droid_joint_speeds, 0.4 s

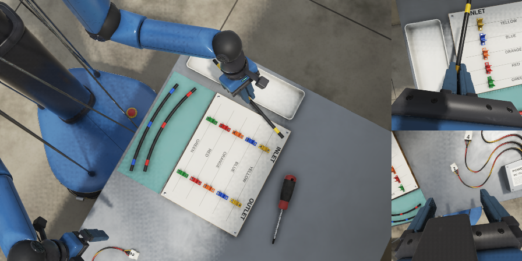R joints 8 -2 117 16 -100 -6, 463 -212 1009, 27 23 -93, 7 -97 -22, 94. L joints 29 -3 105 14 -79 145, 471 376 946, 44 -2 -90, -10 -99 -3, 8. Torso joints 819. Base. Camera 597 63 2153, -13 11 -98, 72 69 -2

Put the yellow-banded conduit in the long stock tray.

[0.00, 0.00, 0.00, 0.00, 0.00, 0.00, 0.00, 0.26, -0.14, 0.01, -0.10, 0.18, 0.40, 1.00, 0.000, 0.000, 0.000, 0.000]
